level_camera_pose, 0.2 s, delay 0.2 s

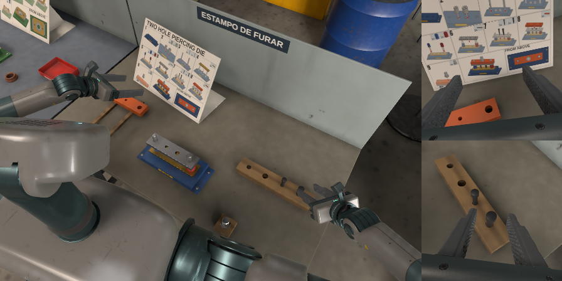R 314 923 417, -21 70 68, 96 0 30, 50. L -318 845 828, 58 57 58, 71 0 -70, 100. Base. Camera 1051, -1 83 56, 100 1 0
R578731354479570568596500530050 L421711457558557558571500430100 B500500500

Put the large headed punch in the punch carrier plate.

R577739361479570568596500529044
